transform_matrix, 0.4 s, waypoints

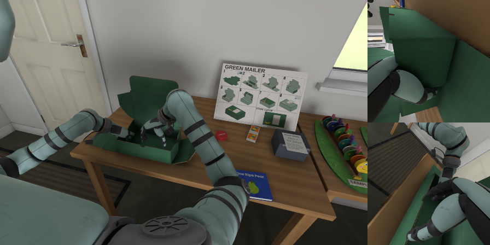R 495 -46 879, 0 -3 -100, 11 99 -2, 70, tips 12 -2 105, 18 81 105, 3 81 105. L 592 126 783, 64 3 -77, -5 100 0, 0, tips 12 -35 103, 18 -46 104, 4 -47 104. Base. Camera 42 -263 1323, 79 19 -58, 26 -97 3
right matrix: -0.994 0.107 0.003 0.495 0.107 0.994 -0.025 -0.046 -0.006 -0.025 -1.000 0.879; gripper: 0.070; thumb: 0.012 -0.002 0.105; index: 0.018 0.081 0.105; middle: 0.003 0.081 0.105
left matrix: -0.766 -0.047 0.641 0.592 -0.039 0.999 0.026 0.126 -0.642 -0.005 -0.767 0.783; gripper: 0.000; thumb: 0.012 -0.035 0.103; index: 0.018 -0.046 0.104; middle: 0.004 -0.047 0.104
base: 0.000 0.000 0.000

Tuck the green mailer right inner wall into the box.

right matrix: -0.948 0.319 -0.003 0.525 0.318 0.948 0.021 -0.117 0.009 0.019 -1.000 0.923; gripper: 0.081; thumb: 0.012 -0.010 0.104; index: 0.018 0.089 0.105; middle: 0.003 0.089 0.105
left matrix: -0.756 -0.043 0.653 0.593 -0.035 0.999 0.025 0.127 -0.654 -0.004 -0.757 0.774; thumb: 0.014 -0.049 0.097; index: 0.017 -0.037 0.100; middle: 0.004 -0.042 0.103
base: 0.000 0.001 0.000
